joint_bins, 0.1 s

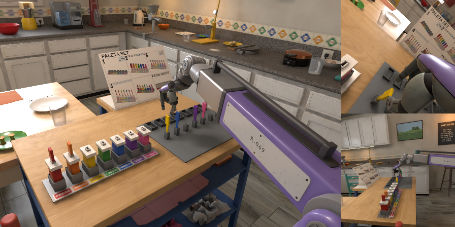R joints 16 97 119 13 -62 -21, 731 -146 150, 0 0 -100, 100 4 0, 17, tips 15 22 122, 15 73 123, 6 37 87, -8 32 78, -18 32 70. Torso joints 636. Base. Camera 39 409 589, 68 -57 -46, -62 -78 4

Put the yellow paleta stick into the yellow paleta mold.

128 128 128 128 128 128 48 128 128 128 128 128 128 128 128 128 128 128 128 128 128 128 128 128 128 128
